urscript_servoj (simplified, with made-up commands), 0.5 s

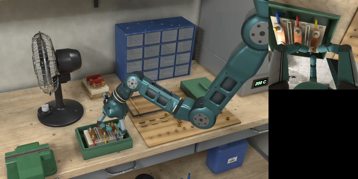R joints -11 14 97 16 -73 156, 505 113 64, 1 0 -100, -81 -59 -1, 29, tips 0 -23 136, 20 11 136, -19 11 136. Torso joints 824. Base. Camera -69 836 833, 48 -70 -53, -82 -57 2
servoj([-0.1919, 0.2417, 1.6863, 0.2867, -1.2815, 2.7144])
rq_move(206)
set_thumb([0.000, -0.023, 0.136])
set_index([0.020, 0.011, 0.136])
set_middle([-0.019, 0.011, 0.136])
set_torso([0.824])
set_base([0.000, 0.000, 0.0000])

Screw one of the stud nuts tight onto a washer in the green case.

servoj([-0.1901, 0.2860, 1.7926, 0.2798, -1.4365, 2.7603])
set_index([0.019, 0.012, 0.136])
set_middle([-0.019, 0.012, 0.136])
set_base([0.000, 0.000, -0.0002])
